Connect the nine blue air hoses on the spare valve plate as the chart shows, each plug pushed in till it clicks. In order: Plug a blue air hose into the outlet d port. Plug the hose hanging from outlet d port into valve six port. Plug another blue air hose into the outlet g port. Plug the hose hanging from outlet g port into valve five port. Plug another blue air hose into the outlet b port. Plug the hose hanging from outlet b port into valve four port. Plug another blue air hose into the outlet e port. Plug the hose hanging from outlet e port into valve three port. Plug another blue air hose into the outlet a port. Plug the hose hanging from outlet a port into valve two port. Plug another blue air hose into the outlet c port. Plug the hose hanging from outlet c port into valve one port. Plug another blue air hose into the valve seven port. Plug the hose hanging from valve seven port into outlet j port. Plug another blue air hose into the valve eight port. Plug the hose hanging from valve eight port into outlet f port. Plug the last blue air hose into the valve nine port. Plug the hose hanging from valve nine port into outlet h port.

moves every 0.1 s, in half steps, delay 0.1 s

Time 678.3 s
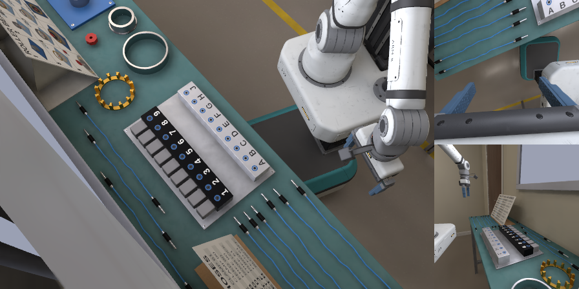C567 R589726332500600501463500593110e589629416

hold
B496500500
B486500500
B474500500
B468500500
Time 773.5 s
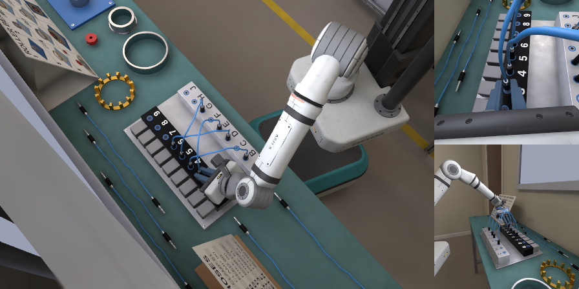C567 R495774345443569544562500579013e571684385

R500520502
R500528502
R502528501
R500530502
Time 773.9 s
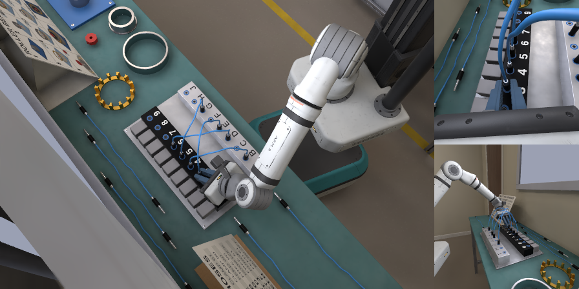C567 R495776344443569544562500579013e570685385

R500532502
R500524502
hold
R502510501
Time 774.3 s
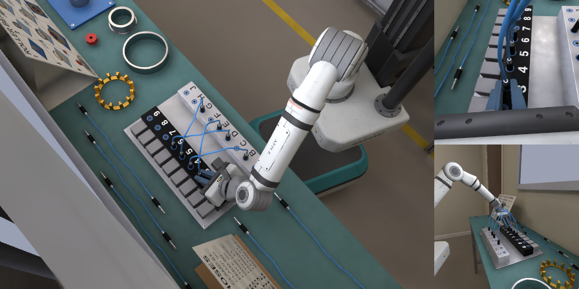C567 R495779344443569545562500579013e569686383

R502500501
hold
R502498501
hold
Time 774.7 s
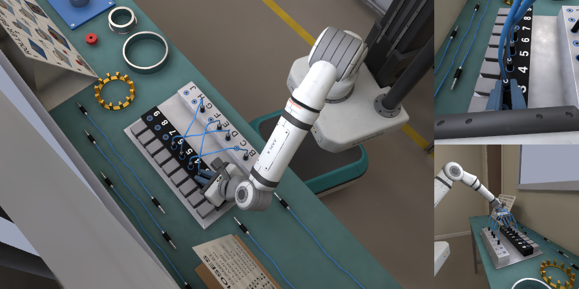C567 R495779345443569545562500579013e569686384

hold
R502498501500500500514
R502498501500500500512
hold
hold
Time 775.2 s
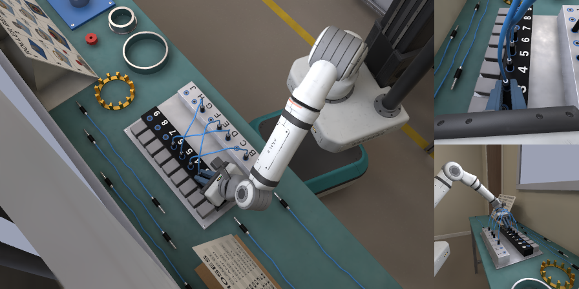C567 R495779345443569544561500579013e569686384

hold
hold
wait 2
R511488493
R525474484503498497500
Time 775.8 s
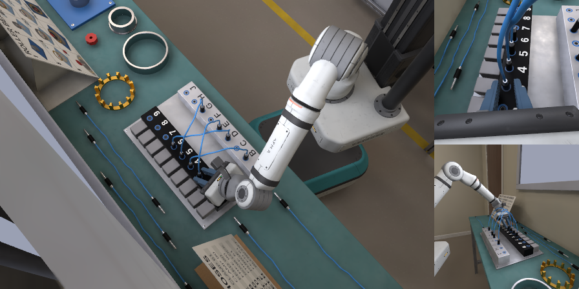C567 R495779345444570544562500579025e570686384

R547468474514486490500
R565476469528470479500
R573486471542454469500
R574496475549444463500
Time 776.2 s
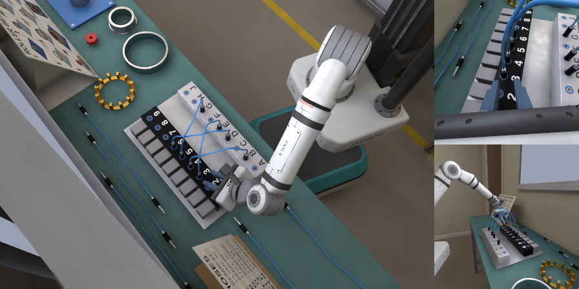C567 R506773339444569545549483586025e576684383

R571502478552440460500
R567504481553442458500
R564506482553442458500
R560506483553442458500
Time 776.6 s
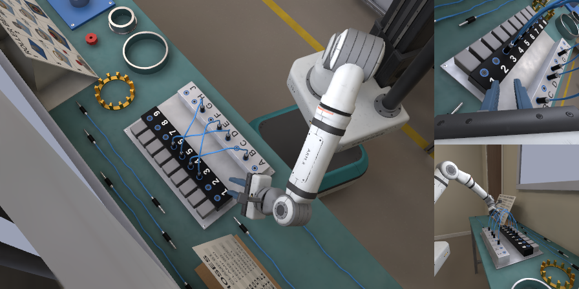C567 R519773335444568547508448585025e581684381

R558506484553442458500
R558506484553442456500
R558506484553442456500
R558504484553442456500
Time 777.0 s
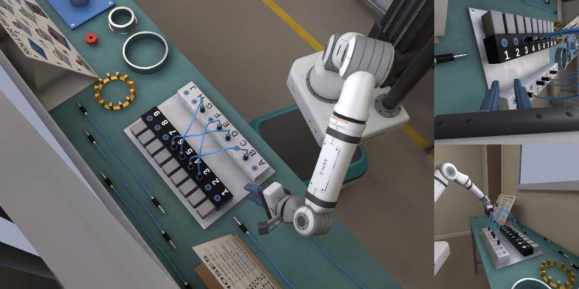C567 R531775332445567549458426553025e585685378

R558504484553442456500
R558506484552442454500
R560506483552442454500
R564506482552442454500
